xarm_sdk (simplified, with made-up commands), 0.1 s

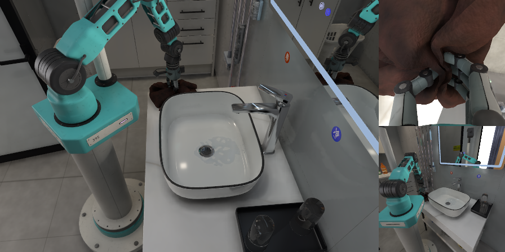R 24 463 34, 0 0 -100, -90 43 0, 10, tips 0 -10 119, 19 8 122, 0 15 123, -19 8 122. Camera 796 -212 859, -48 48 -73, 71 70 0
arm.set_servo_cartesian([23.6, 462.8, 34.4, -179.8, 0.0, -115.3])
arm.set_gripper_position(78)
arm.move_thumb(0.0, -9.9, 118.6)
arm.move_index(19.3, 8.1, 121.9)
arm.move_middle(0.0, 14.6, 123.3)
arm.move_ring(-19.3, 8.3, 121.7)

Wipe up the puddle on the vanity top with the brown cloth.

arm.set_servo_cartesian([19.9, 436.7, 33.4, -179.7, 0.0, -115.2])
arm.set_gripper_position(0)
arm.move_thumb(0.0, 9.7, 107.6)
arm.move_index(19.3, -2.6, 116.5)
arm.move_middle(0.0, -3.2, 116.2)
arm.move_ring(-19.3, -2.0, 116.8)
